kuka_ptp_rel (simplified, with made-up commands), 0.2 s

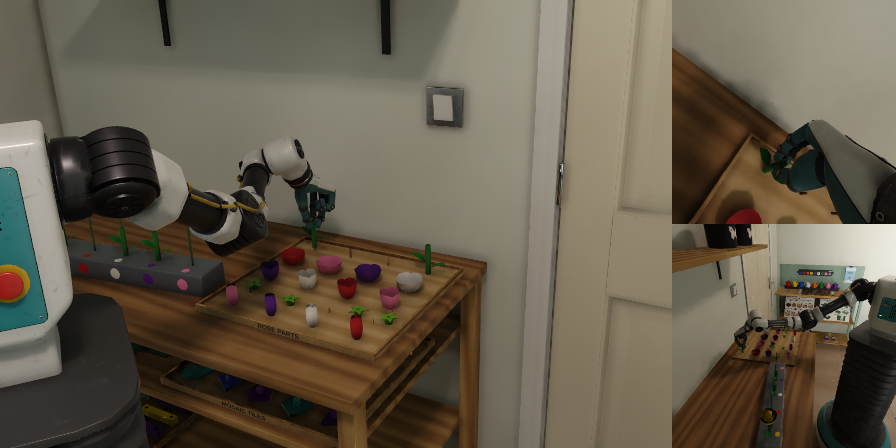R joints 44 35 50 5 -66 34, 549 -630 79, 0 0 -100, 60 -80 0, 4, tips 15 37 125, 24 55 125, 7 57 126, -9 40 63, -21 39 57. Torso joints 380. Base. Camera -948 -135 693, 87 -32 -37, -36 -93 -5

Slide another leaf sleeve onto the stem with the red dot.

PTP_REL {A1 1.11, A2 0.73, A3 3.36, A4 0.40, A5 -4.32, A6 -0.62}
GRIP(0.0)
